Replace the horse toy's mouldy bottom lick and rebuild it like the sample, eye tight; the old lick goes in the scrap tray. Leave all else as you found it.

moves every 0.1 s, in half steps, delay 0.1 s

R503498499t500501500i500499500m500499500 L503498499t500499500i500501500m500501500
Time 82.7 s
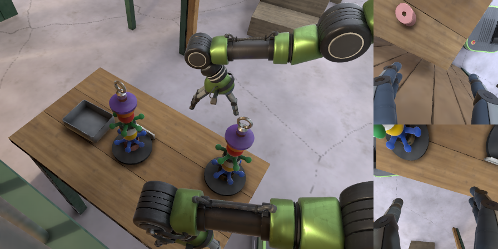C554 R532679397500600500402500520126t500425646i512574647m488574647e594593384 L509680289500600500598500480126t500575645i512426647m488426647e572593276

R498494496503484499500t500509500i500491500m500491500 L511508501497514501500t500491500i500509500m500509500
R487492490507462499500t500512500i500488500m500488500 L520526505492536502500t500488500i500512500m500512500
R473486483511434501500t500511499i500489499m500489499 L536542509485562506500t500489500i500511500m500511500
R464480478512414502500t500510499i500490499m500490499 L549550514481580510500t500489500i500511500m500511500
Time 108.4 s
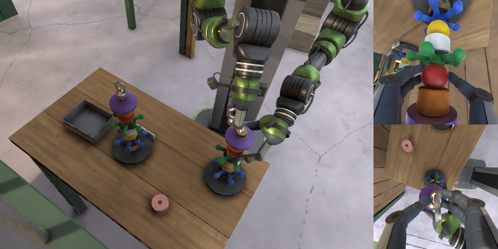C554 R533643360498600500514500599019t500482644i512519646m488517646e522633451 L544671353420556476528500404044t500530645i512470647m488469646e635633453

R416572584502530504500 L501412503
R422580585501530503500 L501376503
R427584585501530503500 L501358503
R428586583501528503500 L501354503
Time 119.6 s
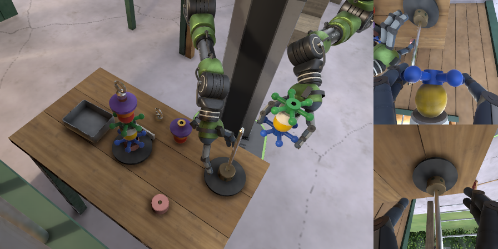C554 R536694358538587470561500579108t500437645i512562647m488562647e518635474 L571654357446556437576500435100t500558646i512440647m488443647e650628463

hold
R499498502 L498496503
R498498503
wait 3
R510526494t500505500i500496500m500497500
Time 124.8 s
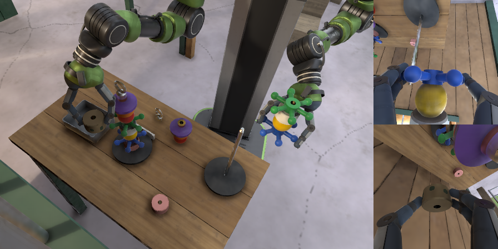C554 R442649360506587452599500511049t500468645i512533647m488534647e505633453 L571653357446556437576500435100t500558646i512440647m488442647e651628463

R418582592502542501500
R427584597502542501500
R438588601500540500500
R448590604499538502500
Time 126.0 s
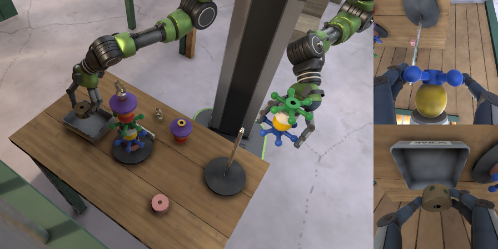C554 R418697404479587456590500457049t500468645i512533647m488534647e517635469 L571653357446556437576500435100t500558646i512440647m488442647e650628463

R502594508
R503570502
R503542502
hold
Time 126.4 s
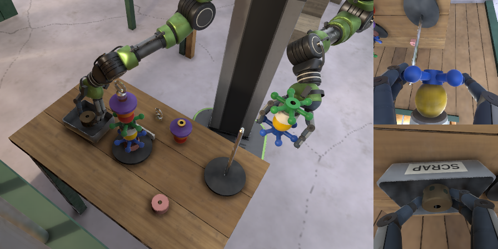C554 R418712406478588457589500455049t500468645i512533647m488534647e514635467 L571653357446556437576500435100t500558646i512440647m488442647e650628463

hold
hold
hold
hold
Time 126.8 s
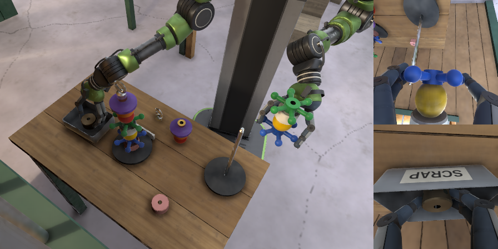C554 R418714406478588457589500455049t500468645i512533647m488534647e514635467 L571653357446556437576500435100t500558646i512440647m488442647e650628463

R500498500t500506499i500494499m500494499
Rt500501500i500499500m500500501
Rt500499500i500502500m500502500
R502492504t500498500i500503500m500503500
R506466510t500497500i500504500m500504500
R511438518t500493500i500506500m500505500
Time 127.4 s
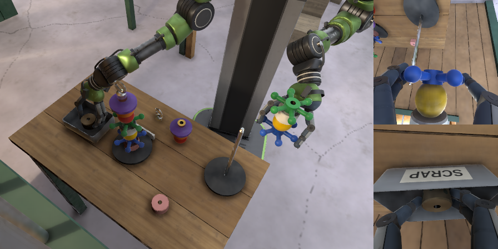C554 R418713406478588457589500455054t500465645i512536647m488536647e514635467 L571653357446556437576500435100t500558646i512440647m488442647e650628463

R519420520502500501500t500494500i500504500m500503499
R530418519504500498500
R560424516510498494500
R591432510517496491500
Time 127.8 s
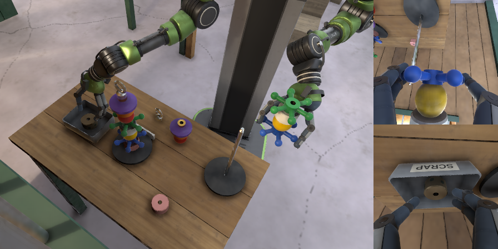C554 R421701409478588458589500455063t500459645i512540647m488540646e521635471 L571653357446556437576500435100t500558646i512440647m488442647e650628463

R619440505519496490500
R631446500521494491500
R637452493519494490500
R639456486517492491500
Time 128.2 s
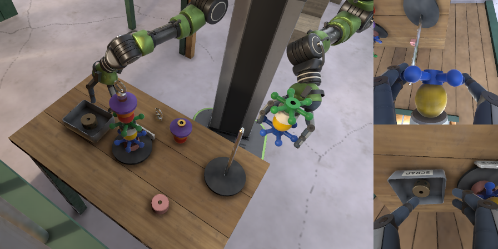C554 R440692409483593467590501457064t500459645i512540647m488540646e528634480 L571653357446556437576500435100t500558646i512440647m488442647e650628463

R638460479514492492500
R638462472511492493500
R636466462509490496500
R634470454506488497500
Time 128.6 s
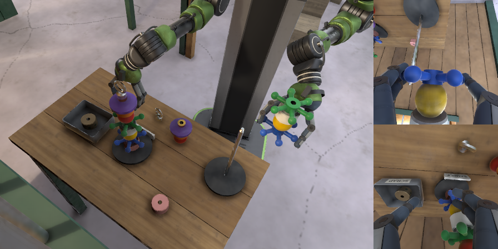C554 R462685406488596474592501460064t500459645i512540647m488540646e528633488 L571653357446556437576500435100t500558646i512440647m488442647e650628463

R630476440501486498500
R624482427497484498500
R614490413493482501500
R599500398490480501500
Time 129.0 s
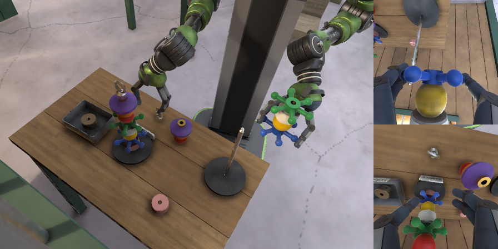C554 R482681396490596474595501467064t500459645i512540647m488540646e521633488 L571653357446556437576500435100t500558646i512440647m488442647e650628463

R579512384486478501500
R560524373483476502500
R538534368478474502500
R518542366477472503500
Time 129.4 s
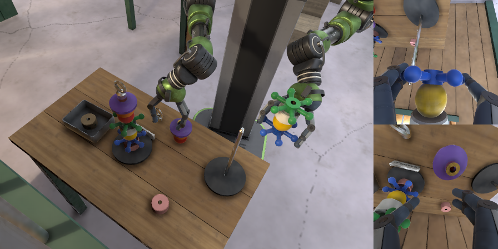C554 R495684378492594467598501479064t500459645i512540647m488540646e518635477 L571653357446556437576500435100t500558646i512440647m488442647e650628463

R499548368476472502500
R483554371476472502500
R470556375475474500500
R460556379475474500500
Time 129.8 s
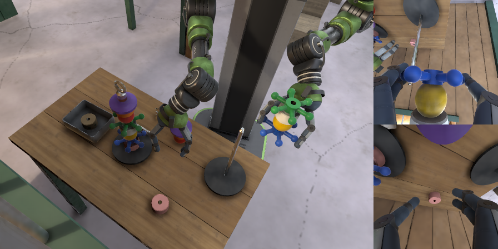C554 R495691356497589455600501494064t500459645i512540647m488540646e518635465 L571653357446556437576500435100t500558646i512440647m488442647e650628463

R460548399478478499500
R465538423482482499500
R475524454487490499500
R486512476491494500500
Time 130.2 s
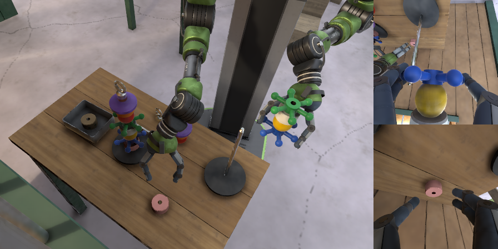C554 R490699339503584445600500506064t500459645i512540647m488540646e516634454 L571654357446556437576500435100t500558646i512440647m488442647e651628463

R493504492
hold
hold
hold
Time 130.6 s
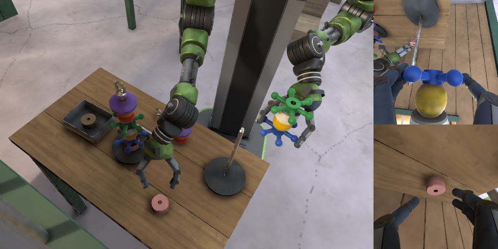C554 R488700337505582443600500508064t500459645i512540647m488540646e516634454 L571653357446556437576500435100t500558646i512440647m488442647e651628463

hold
R501524487t500494500i500506500m500506500
R501548470
R501568457
R502572455
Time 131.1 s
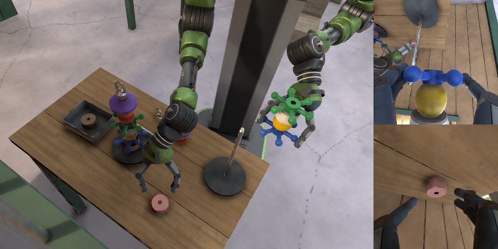C554 R488706333504582443600500508074t500454645i512545647m488545646e515633448 L571653357446556437576500435100t500558646i512440647m488442647e651628463

R503558463
R503540474
R502520488
R502508497
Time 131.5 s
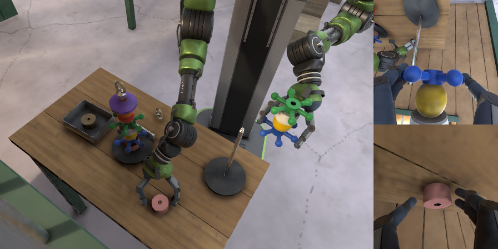C554 R488714328504582443600500508075t500453645i512546647m488545646e514630438 L571654357446556437576500435100t500558646i512440647m488442647e651628463

hold
hold
hold
Rt500505500i500496500m500495500
Rt500512500i500488500m500488500
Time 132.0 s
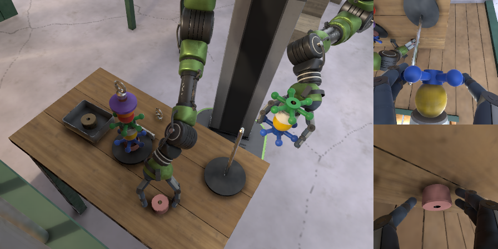C554 R489715328505582443600500508075t500453645i512546647m488545646e514629437 L571653357446556437576500435100t500558646i512440647m488442647e651628463

Rt500512500i500488500m500488500
Rt500511500i500488500m500489500
Rt500504500i500498500m500497500
Rt500506499i500496499m500495499
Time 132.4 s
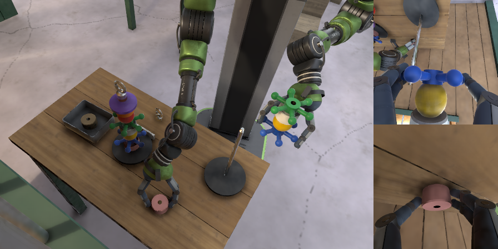C554 R489715328504582443600500508051t500466645i512534647m488534646e514629437 L571653357446556437576500435100t500558646i512440647m488442647e651628463

Rt500511497i500493498m500492498
Rt500512497i500492498m500491498
R499492502t500514497i500490498m500489498
R499466502i500489498
R501434503500498500500
R511402509500492500500
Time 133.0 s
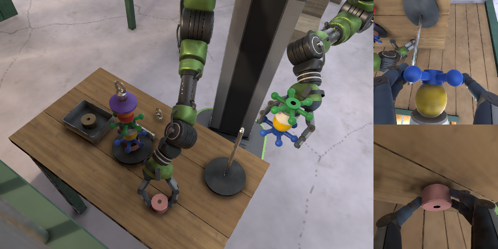C554 R488711328505582443600500508049t500467645i512533646m488533646e514630440 L571654357446556437576500435100t500558646i512440647m488442647e651628463

R525380516500482500500
R541374525500472500500
R551372531500464500500
R556376536500458500500
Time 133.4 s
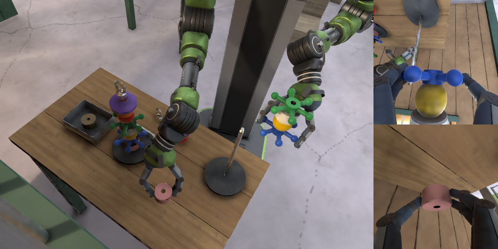C554 R494692331511582444598500520049t500467645i512533646m488533646e516633450 L571653357446556437576500435100t500558646i512440647m488442647e651628463

R559378538500454500500
R561380542498454499500
R564380541498454499500
R566382542498454499500
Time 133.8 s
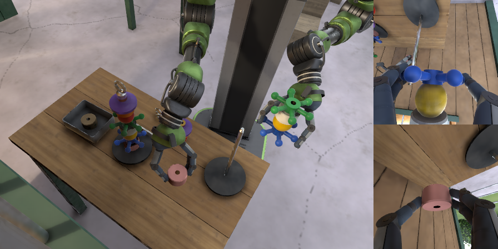C554 R504673337525582449590500543049t500467645i512533646m488533646e517635459 L571653357446556437576500435100t500558646i512440647m488442647e651628463

R569382541500454500500
R570386542500454500500
R575390542500454500500
R584396543500456500500
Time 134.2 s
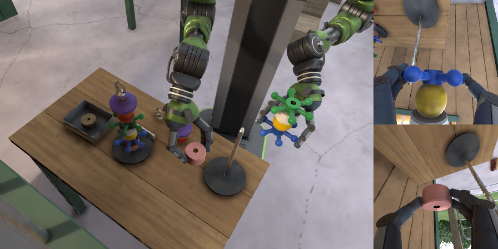C554 R515655344536582456576500564049t500467645i512533646m488533646e517635461 L571653357446556437576500435100t500558646i512440647m488442647e650628463

R591402542500456500500
R603416542501458498500
R607432538501460498500
R600456531501468498500
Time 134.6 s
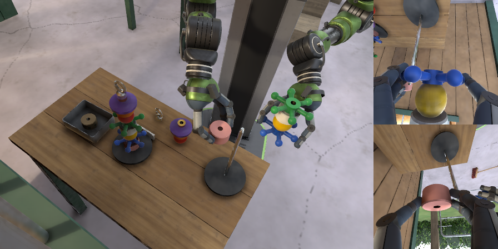C554 R531641350545582466559500581049t500467645i512533646m488533646e518635460 L571653357446556437576500435100t500558646i512440647m488442647e651628463

R580474525499478497500
R553488516499486497500
R529494510
R513496505500496500500
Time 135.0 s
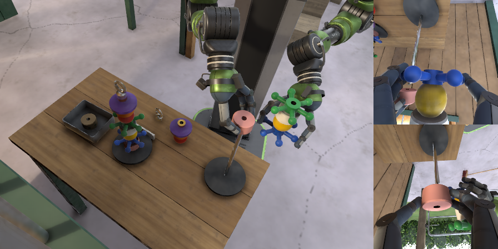C554 R542638353549582471551500586049t500467645i512533646m488533646e519635460 L571653357446556437576500435100t500558646i512440647m488442647e650628463

hold
hold
R499498502
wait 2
R502504501
R504514500
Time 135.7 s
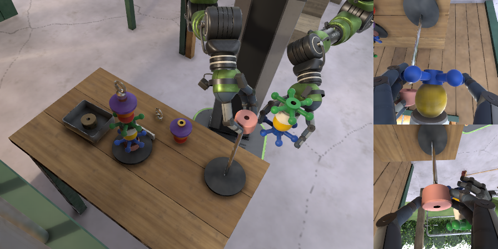C554 R542637353549582471550500587049t500467645i512533646m488533646e519635459 L571653357446556437576500435100t500558646i512440647m488442647e650628463

R504530500
R502544501
R501560503
R500574504
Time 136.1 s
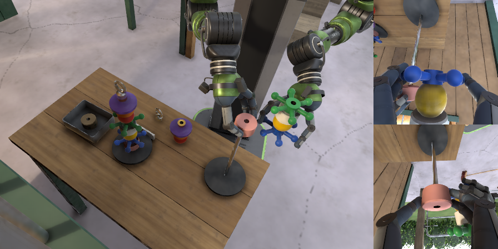C554 R543642353549582472550500587049t500467645i512533646m488533646e519635462 L571653357446556437576500435100t500558646i512440647m488442647e650628463

R501598503
R501618503
R502632501
R502638501
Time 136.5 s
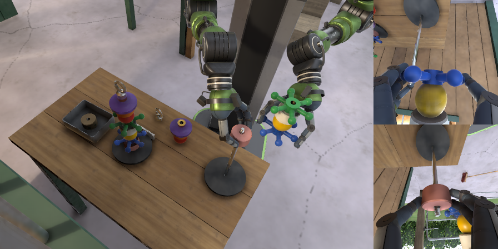C554 R543658353549582472550500587049t500467645i512533646m488533646e518635468 L571653357446556437576500435100t500558646i512440647m488442647e650628463

R502638501
R501638503
R501640503
R499638502
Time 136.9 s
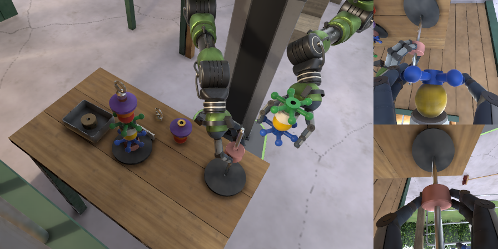C554 R543681353550582472550500587049t500467645i512533646m488533646e518635470 L571653357446556437576500435100t500558646i512440647m488442647e650628463

R500634500
R499622502
R501598503
R501570503
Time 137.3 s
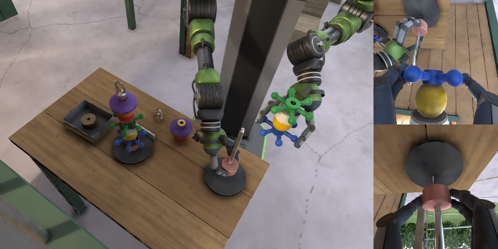C554 R543702353550582472550500587049t500467645i512533646m488533646e518635467 L571653357446556437576500435100t500558646i512440647m488442647e650628463

R501540503 Li500524502m500516501
hold
hold
hold
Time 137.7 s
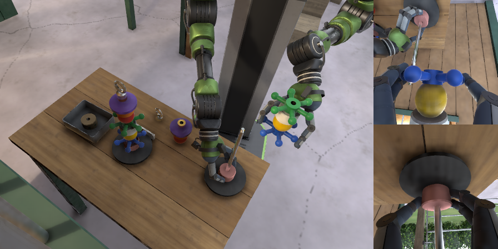C554 R543709353549582471550500587049t500467645i512533646m488533646e519635466 L571653357446556437576500435100t500558646i512440647m488442647e650628463

hold
Rt500506499i500495499m500494499 L482476495500492500500
Rt500501500i500500501m500500501 L461454487500484500500
Rt500499500i500501500m500502500 L435432481500476500500
R496494502t500498500i500503500m500503500 L415428480500472500500
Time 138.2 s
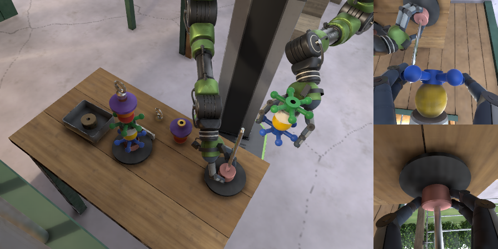C554 R543709353549582471550500587051t500466645i512534647m488534647e519635466 L568650356449556435579500438100t500558646i512440647m488442647e647631456

R482472511t500497500i500504500m500504500 L397440483500470500500
R465442522t500491500i500508500m500508500 L390458488500470500500
R446418538501504503500t500490500 L401478492500476500500
R434408552503506506500t500493500i500505500m500505500 L423490498500482500500
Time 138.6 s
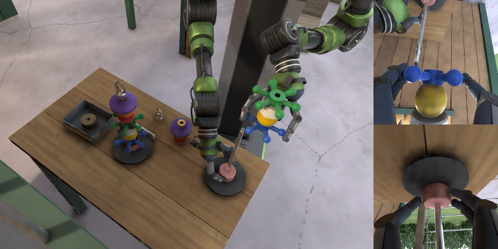C554 R540705355549582471550500586063t500460645i512540647m488540647e518635471 L552641352460556427588500452100t500558646i512440647m488442647e629635441

R426414571508514514500i500503500 L452498500
R418424585513518521500 L474498501
R414438596519522527500m500501500
R411450601523524529500
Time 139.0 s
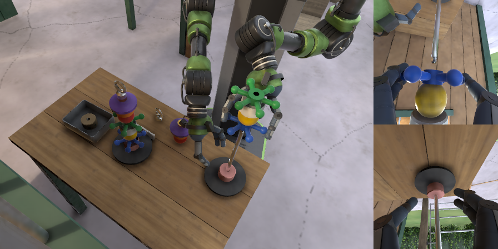C554 R527691366541587472556500583071t500455645i512544647m488543647e519634484 L544641352465556425591500458100t500558646i512440647m488442647e622635437

R407462604524524530500
R405474607524522530500
R402490608524520527500
R404504609524516527500
